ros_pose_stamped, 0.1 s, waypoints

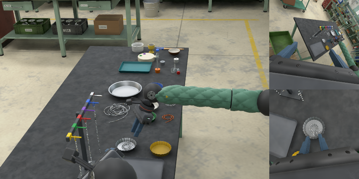R 984 -164 77, 20 42 -89, 90 -44 0, 29. L 554 399 471, 78 -32 -54, -10 -91 39, 110. Camera 0 780 1050, 63 -61 -48, -72 -69 -5
right_pose: {position: {x: 0.9841, y: -0.1641, z: 0.0766}, orientation: {x: -0.824, y: -0.515, z: -0.200, w: 0.127}}
right_gripper: {position: 0.0289}
left_pose: {position: {x: 0.5544, y: 0.3994, z: 0.4706}, orientation: {x: 0.877, y: 0.043, z: 0.433, w: 0.203}}
left_gripper: {position: 0.1100}

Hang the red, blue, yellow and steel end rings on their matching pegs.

right_pose: {position: {x: 0.9890, y: -0.1583, z: 0.0577}, orientation: {x: -0.822, y: -0.519, z: -0.199, w: 0.124}}
left_pose: {position: {x: 0.5548, y: 0.3994, z: 0.4705}, orientation: {x: 0.877, y: 0.043, z: 0.434, w: 0.203}}
